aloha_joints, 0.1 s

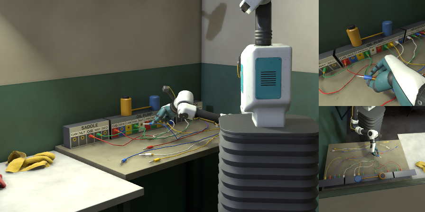R joints -4 26 116 -15 -72 110, 466 -410 925, 69 11 -72, 14 -99 -2, 2, tips 15 34 124, 16 57 126, 7 45 64, -10 43 56, -22 42 51. Torso joints 360. Base. Camera 237 1724 1442, 9 -98 -20, -100 -9 -1
[-0.075, 0.448, 2.031, -0.256, -1.251, 1.917, 0.02, 0.015, 0.034, 0.124, 0.016, 0.057, 0.126, 0.007, 0.045, 0.064, -0.010, 0.043, 0.056, -0.022, 0.042, 0.051, 0.360, 0.000, 0.000, 0.000]

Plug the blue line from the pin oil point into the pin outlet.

[-0.097, 0.528, 2.016, -0.280, -1.345, 2.080, 0.01, 0.016, 0.043, 0.121, 0.017, 0.049, 0.123, 0.007, 0.045, 0.063, -0.010, 0.043, 0.056, -0.022, 0.041, 0.052, 0.360, 0.000, 0.000, 0.000]
